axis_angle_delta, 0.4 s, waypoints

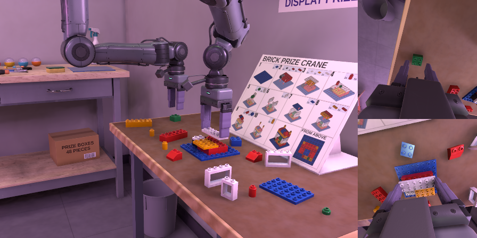R 419 17 65, 0 0 -100, 28 -96 0, 88. L 365 366 62, 0 0 -100, 45 -89 0, 42. Base. Camera 148 -866 332, 18 95 -25, 98 -18 1

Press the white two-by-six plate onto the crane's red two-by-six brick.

right position: 0.1 0.0 -1.2; rotation: 0.00 -0.06 1.00 0.2; gripper: 7.9
left position: 0.0 0.0 0.0
